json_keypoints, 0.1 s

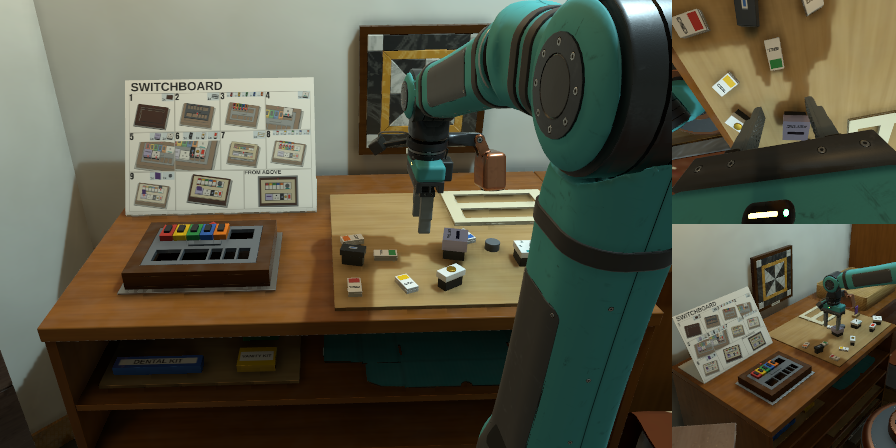R 530 103 869, 0 1 -100, 99 14 0, 57. Camera -379 145 1318, 88 11 -46, 12 -99 -1
{"arm": {"points": [530.3, 101.6, 989.0, 492.3, 97.3, 869.0, 568.4, 108.3, 869.1]}}

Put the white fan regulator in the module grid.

{"arm": {"points": [531.3, 32.3, 988.9, 493.4, 26.7, 868.9, 569.4, 37.6, 869.0]}}
